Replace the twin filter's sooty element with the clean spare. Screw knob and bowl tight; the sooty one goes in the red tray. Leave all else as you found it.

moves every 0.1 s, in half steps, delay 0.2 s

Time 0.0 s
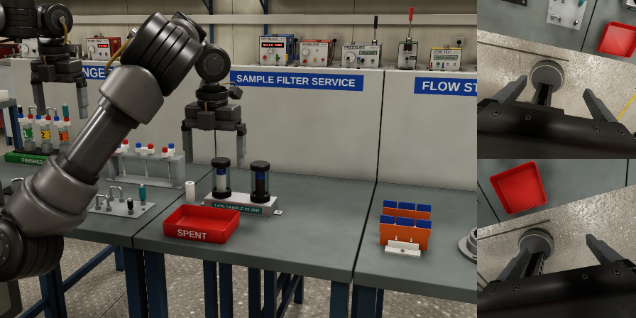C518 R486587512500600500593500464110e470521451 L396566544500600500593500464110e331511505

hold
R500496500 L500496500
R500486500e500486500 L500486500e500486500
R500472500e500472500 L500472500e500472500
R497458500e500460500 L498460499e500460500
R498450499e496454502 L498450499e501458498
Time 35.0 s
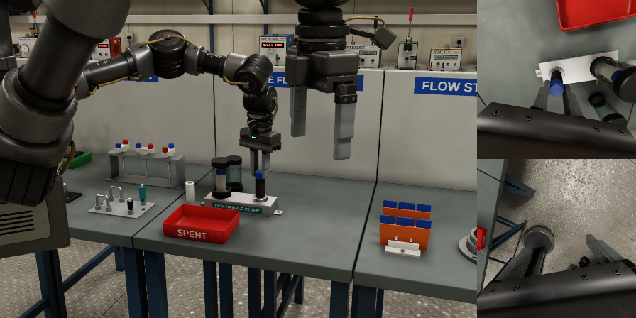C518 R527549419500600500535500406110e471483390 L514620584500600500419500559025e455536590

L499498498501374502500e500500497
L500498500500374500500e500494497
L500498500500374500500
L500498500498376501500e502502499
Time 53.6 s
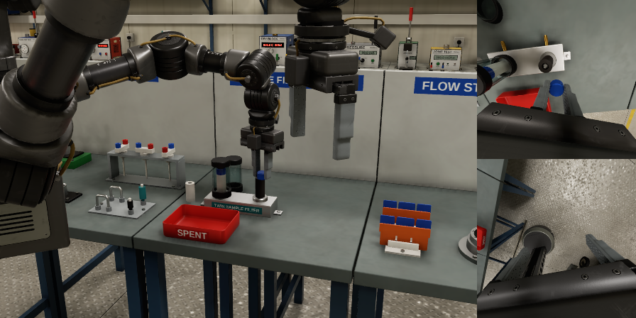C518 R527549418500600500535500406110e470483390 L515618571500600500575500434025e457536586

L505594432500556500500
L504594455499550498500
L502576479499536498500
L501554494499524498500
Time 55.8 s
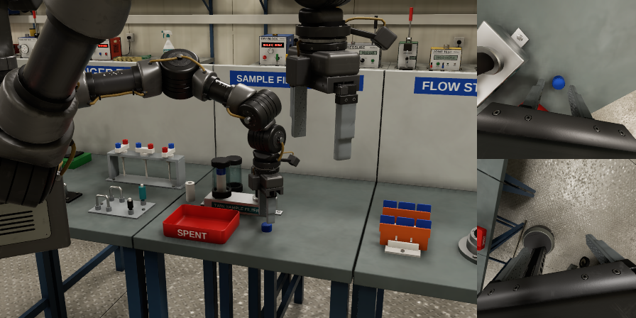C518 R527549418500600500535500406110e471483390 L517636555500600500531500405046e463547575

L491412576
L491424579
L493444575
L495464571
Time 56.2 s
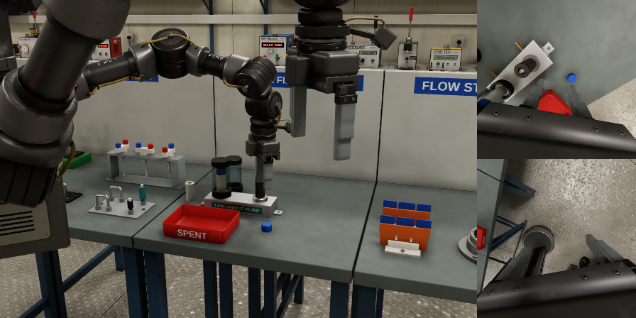C518 R527549419500600500535500406110e471483390 L516618569500600500531500405046e458534582

L494496556
L495526541e493508518
L498552524
L500566510
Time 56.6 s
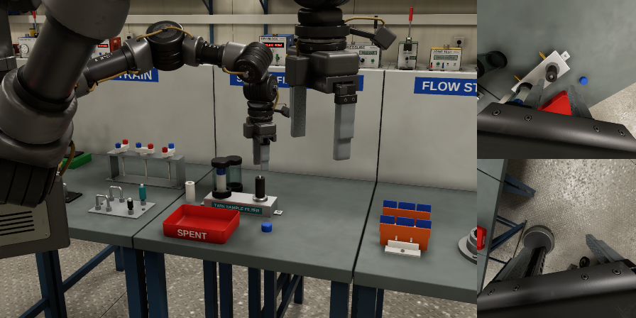C518 R527549418500600500535500406110e470483390 L514613582500600500531500405046e454530587

L500562503
L499546498
L500522500
hold
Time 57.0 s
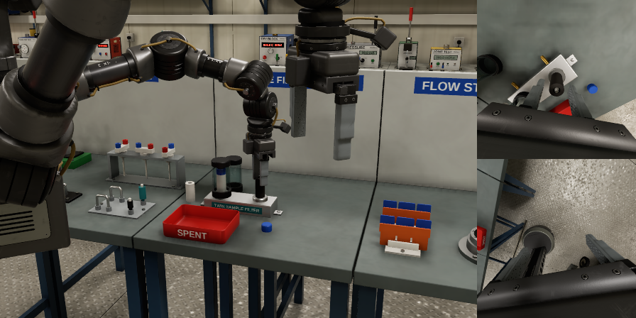C518 R527549418500600500535500406110e471483390 L514625584499600500531500405046e455537589

L500500500
hold
hold
L500500500500500500477
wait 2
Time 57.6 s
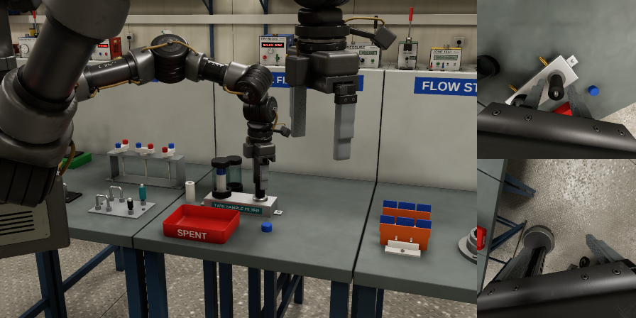C518 R527549418500600500535500406110e471483390 L514627584500600500531500405046e455539589

hold
hold
hold
L500486500
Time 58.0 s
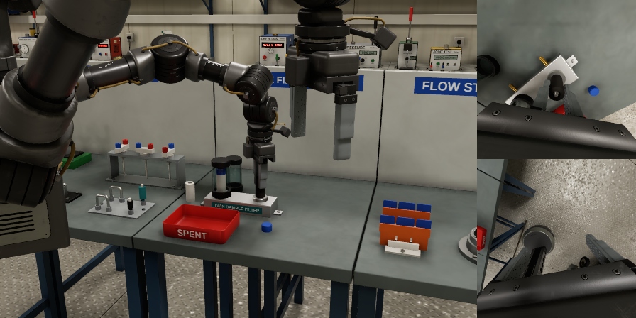C518 R527549418500600500535500406110e471483390 L514627584500600500531500405026e455539589

L498460501500500500497
L500434500500504500500
L499420498500510500500
L498420497500520500500
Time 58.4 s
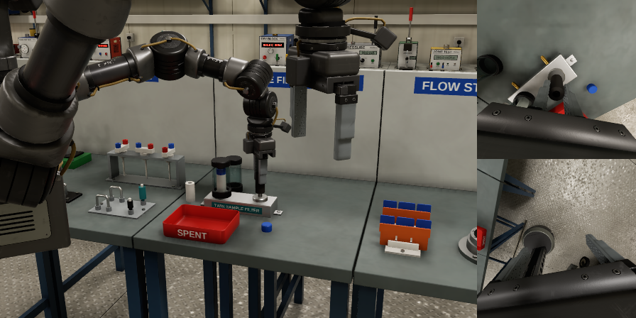C518 R527549419500600500535500406110e471483390 L514622584500600500530500405026e455537589

L495428496500532500500
L482446489500546500500e478446501
L460466472500558500500
L438486456500568500500
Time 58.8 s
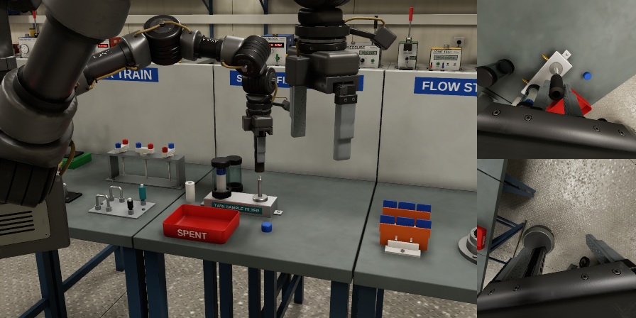C518 R527549418500600500535500406110e471483390 L514606583500600500513500401026e453527588

L419502440498576501500
L406518433498580501500
L400538427500582500500e471488531
L402562428500580500500e487504519
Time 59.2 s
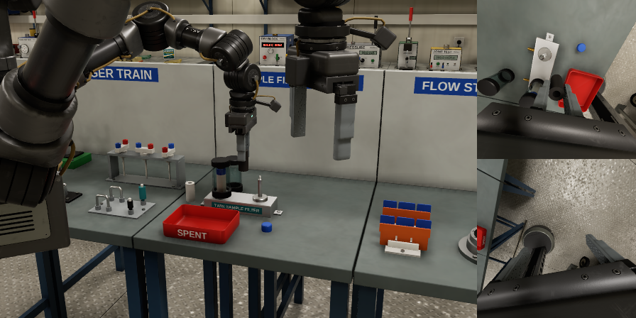C518 R527549419500600500535500406110e471483390 L500604573500600500465500406026e445518594

L409584433498574501500
L427600444500564503500
L447610462500556503500
L472594478498542501500
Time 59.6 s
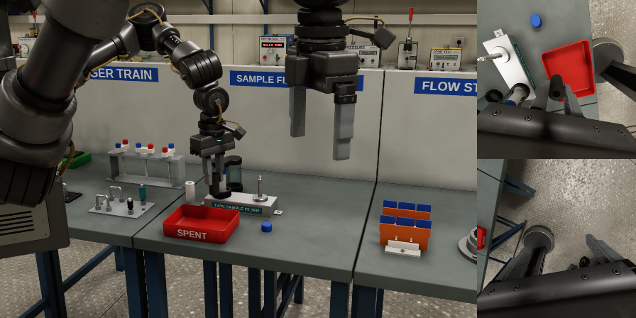C518 R527549418500600500535500406110e471483390 L481618559500600500421500439026e442519599

L488570491497528500500
L496544498500514500500e512526496
L498524501500506500500
L500510500
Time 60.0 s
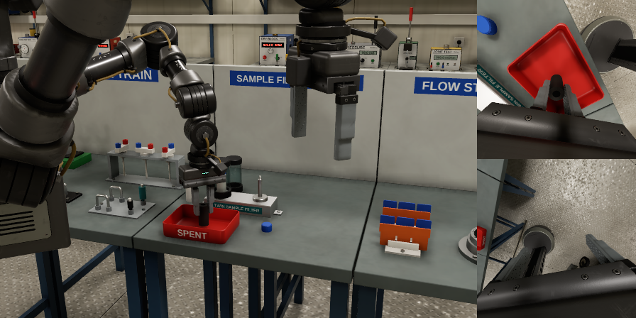C518 R527549419500600500535500406110e470483390 L476635555500600500408500462026e448531598

hold
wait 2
L500502500500500500514
hold
hold
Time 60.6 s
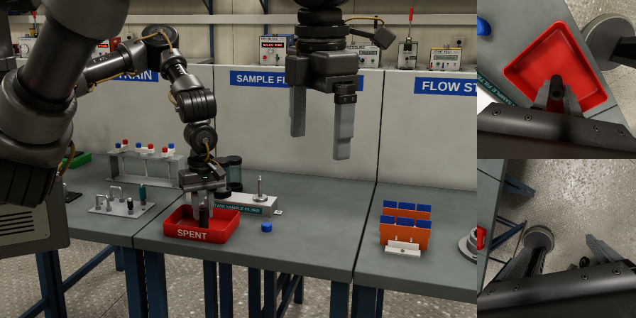C518 R527549418500600500535500406110e470483390 L476637555500600500407500463026e448532598

hold
hold
hold
L500484500500498500508
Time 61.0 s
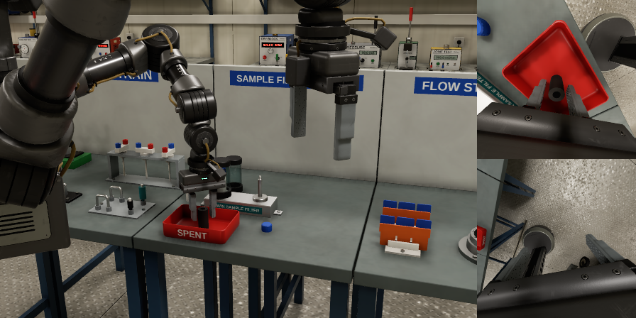C518 R527549419500600500535500406110e470483390 L476638555500600500407500463040e449533598

L500460500
L498436507500496500500
L494422519500494500500
L490420540500490500500e451440528
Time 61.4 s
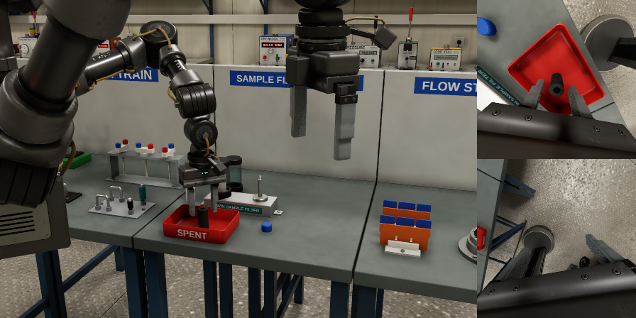C518 R527549419500600500535500406110e470483390 L476632556500600500407500463048e448530598

L484430563500490500500e440448539
L480444584500488500500e429462552
L476458599500486500500e424478558
L474472606500486500500e425490560
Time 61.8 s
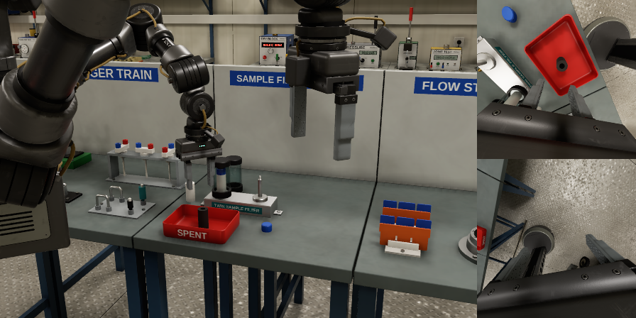C518 R527549418500600500535500406110e470483390 L473617565500600500410500457048e438519603

L472488607500486500500e428504558
L474508603501486502500e438532561
L474526601501488502500e446546555
L477542594501488502500
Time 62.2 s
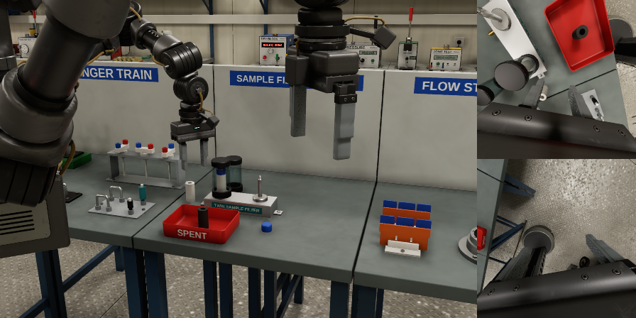C518 R527549419500600500535500406110e471483390 L468613586500600499415500448048e423517616

L481556579500490500500
L487560554502492499500
L493554528e496546518
L497536510502498499500e501540512
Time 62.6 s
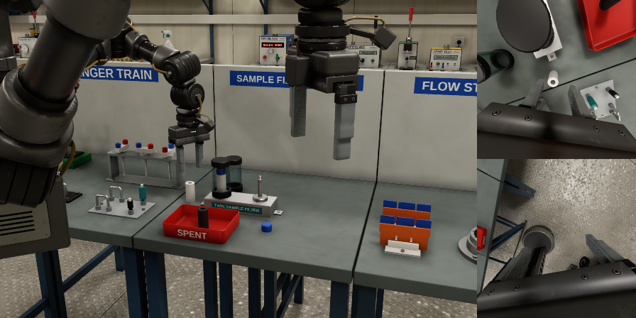C518 R527549419500600500535500406110e470483390 L464622604500600499419499441048e413526625

L500520503500498500500
hold
hold
L499500498
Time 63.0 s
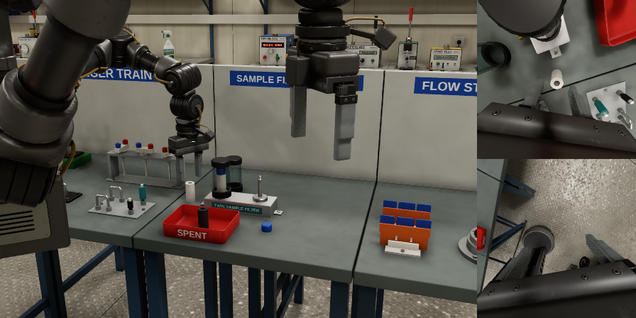C518 R527549419500600500535500406110e471483390 L463629607500600500420500440048e412534628

hold
hold
L499508498
L497518500
L497528500
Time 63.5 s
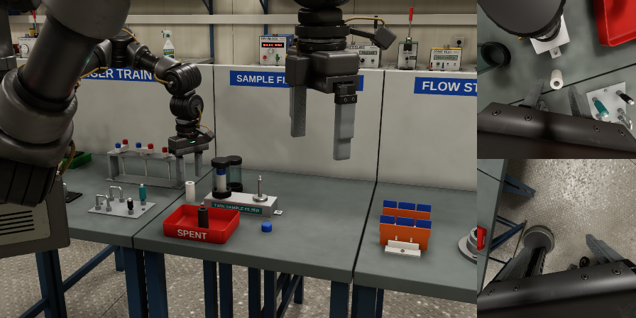C518 R527549419500600500535500406110e471483390 L463629606500600500420500440048e412534628

L498534501
L500534500
L500530500
L500520500
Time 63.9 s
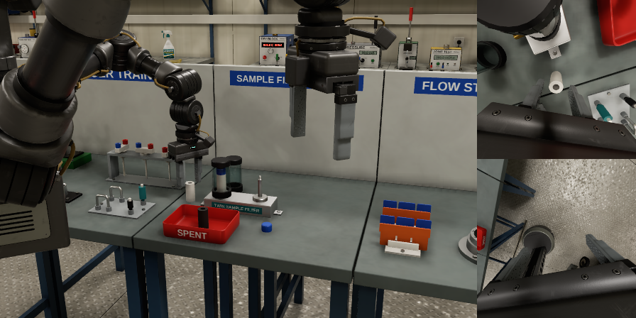C518 R527549419500600500535500406110e471483390 L463634606500600500420500440048e413537629

L500510500500500500476
L500504500
hold
hold
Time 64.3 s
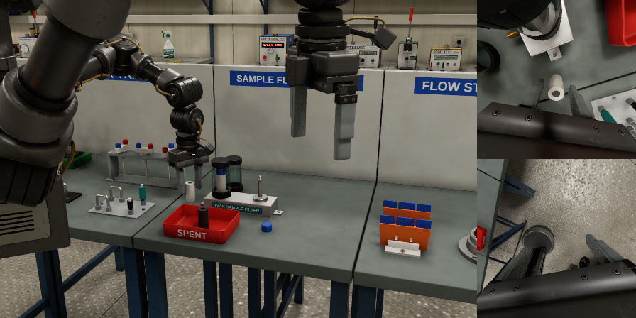C518 R527549419500600500535500406110e471483390 L463638606500600500420500440048e414540629

L500494500500500500497
L500472500
L500444500
L499412498e482448496
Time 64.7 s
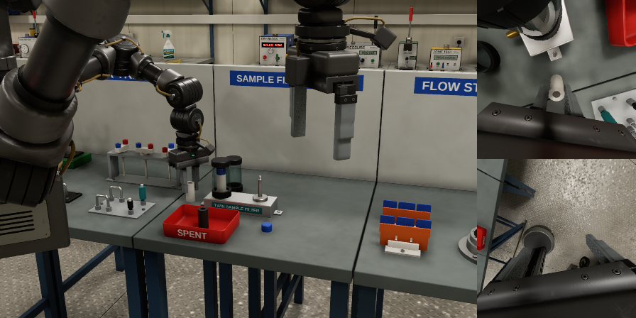C518 R527549419500600500535500406110e471483390 L463638606500600500420500440026e414540629

L502390499e480432490
L514378492
L531382485
L560390473e538422447
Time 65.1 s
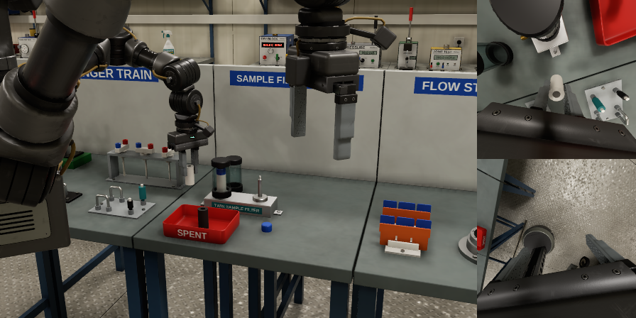C518 R527549419500600500535500406110e471483390 L463622606500600500420500440026e411530628

L584408463e564424428
L605438453e587448419
L615470448e599482418
L618504448e606508415
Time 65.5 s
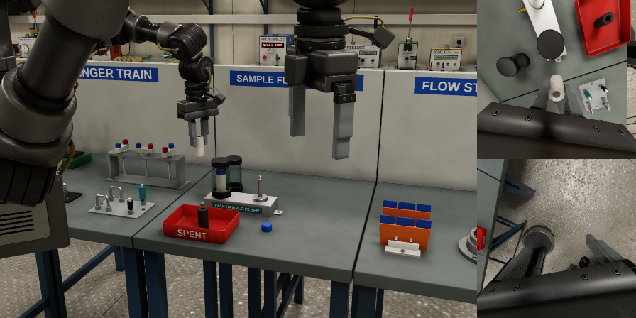C518 R526549419500600500535500406110e470483390 L474600602500600500420500440026e417515618

L617528449
L610546454
L598554458
L574552468
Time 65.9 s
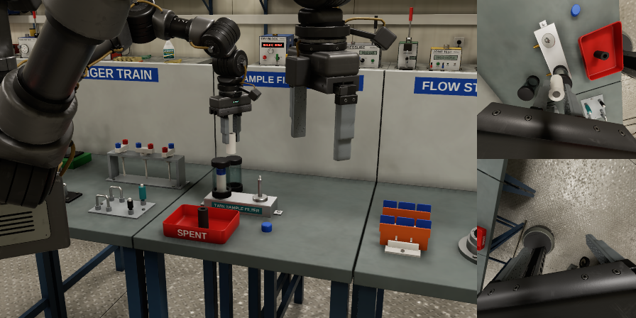C518 R527549418500600500535500406110e470483390 L497598591499600500420499440026e438515601

L547542480
L521524492
hold
hold
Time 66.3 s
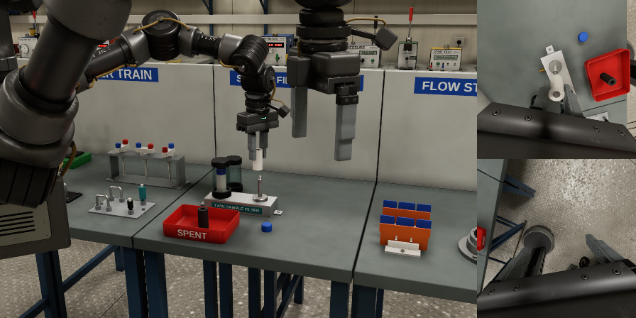C518 R527549418500600500535500406110e470483390 L513608584499600500420499440026e452524587

hold
hold
L502512499
L500524500
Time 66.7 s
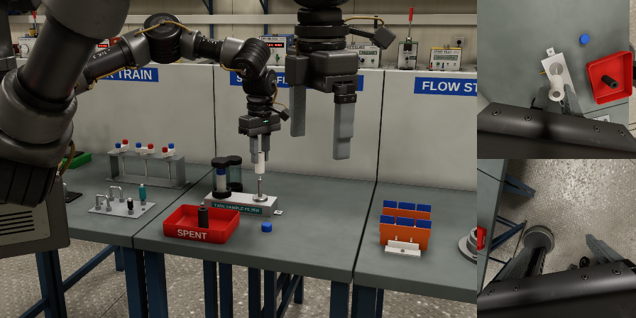C518 R527549419500600500535500406110e470483390 L514609584500600500420500440026e453525587

L498540501
L500548503
L500554500
L500552500
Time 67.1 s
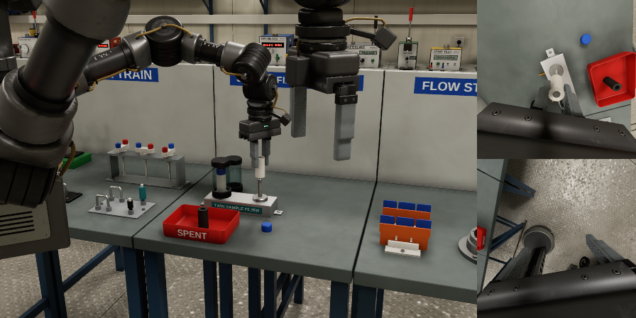C518 R527549418500600500535500406110e470483390 L514613584500600500420500440026e453528587

L500546500
L500538500
L500524500
L500512500
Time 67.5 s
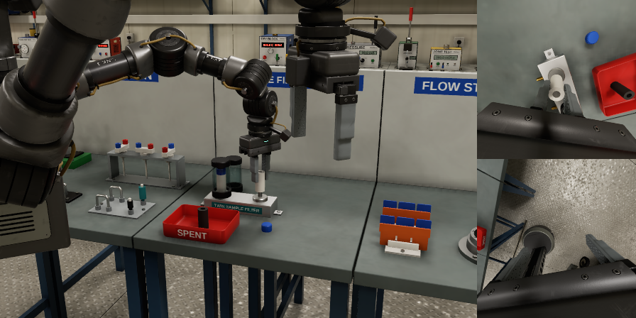C518 R527549418500600500535500406110e470483390 L514624584499600500420499440026e455535589

hold
hold
L500502500500500500514
hold
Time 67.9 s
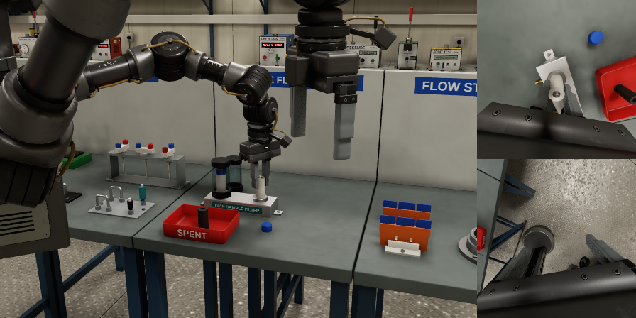C518 R527549418500600500535500406110e470483390 L514627584500600500420500440026e455537589

hold
hold
L498484501500500500506
L498458501500498500500
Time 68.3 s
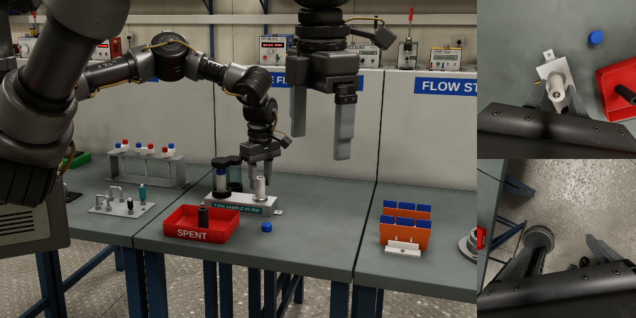C518 R527549419500600500535500406110e470483390 L514627584500600500420500440040e455537589

L499440498500496500500
L501438494500494500500
L501452484500494500500
L502474469500492500500
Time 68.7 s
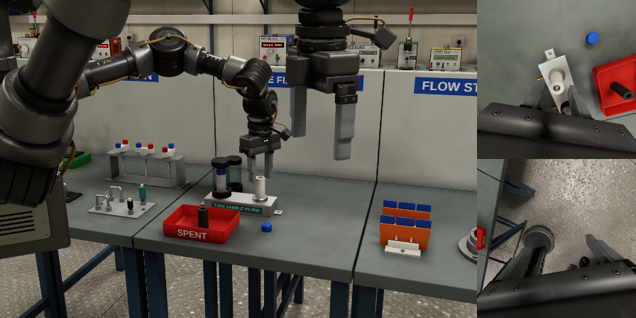C518 R527549419500600500535500406110e470483390 L514621584500600500421500439046e454533589

L503504450500490500500
L506528436500488500500
L507548425500488500500
L508560422500488500500
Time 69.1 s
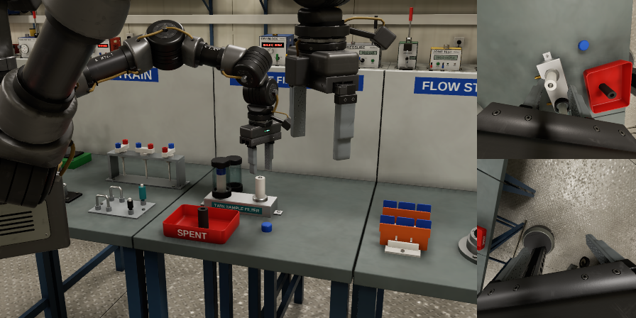C518 R527549419500600500535500406110e470483390 L515615578500600500424500434046e455530586

L508568422500490500500
L507570428500492500500
L505564442500494500500e522540462
L503554460
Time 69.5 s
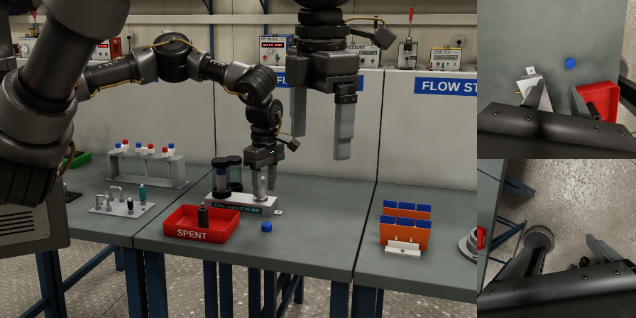C518 R527549418500600500535500406110e470483390 L516626563500600500430500428046e460538580

L502536479500498500500
L500518490
L500506497
hold
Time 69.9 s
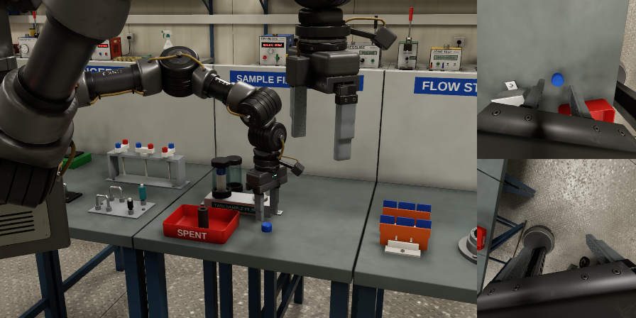C518 R527549418500600500535500406110e470483390 L517637554499600500432500426046e463545574

hold
hold
L498510501
L498520501
L498530501
